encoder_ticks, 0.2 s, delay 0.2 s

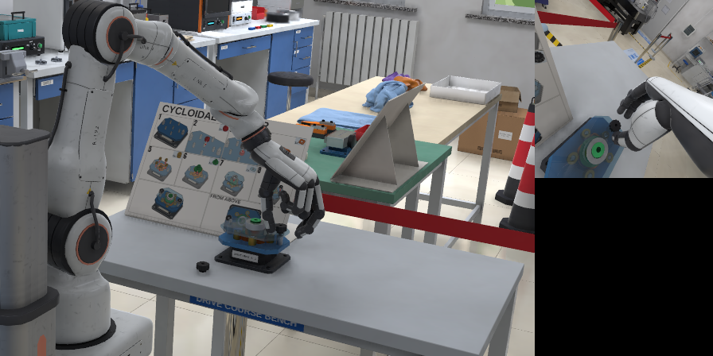R joints 14 4 116 -59 59 71, 537 -228 948, -1 1 -100, 25 -97 -1, 41, tips 19 30 178, 33 93 178, 9 93 178, -14 58 94, -30 56 85. Torso joints 436. Base. Camera -1169 -852 1565, 89 36 -27, 39 -92 7
2207,2088,3365,1378,2720,2854,41,19,30,178,33,93,178,9,93,178,-14,58,94,-30,56,85,436,0,0,2048

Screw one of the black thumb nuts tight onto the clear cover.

2197,2101,3351,1375,2728,2862,26,26,40,177,33,93,178,9,92,177,-14,58,93,-30,56,84,436,0,0,2048
